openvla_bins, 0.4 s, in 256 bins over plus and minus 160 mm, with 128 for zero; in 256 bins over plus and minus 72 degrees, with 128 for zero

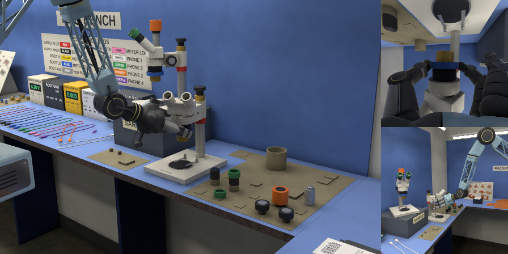R -33 10 1525, 75 29 60, -54 -26 80, 59, tips 0 -42 176, 30 99 175, 0 41 178, -30 108 170. Base. Camera 599, -2 -96 -29

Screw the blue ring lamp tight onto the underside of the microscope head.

129 128 127 127 97 118 74 128 128 128 128 125 129 128 128 128 128 129 127 128 128 128
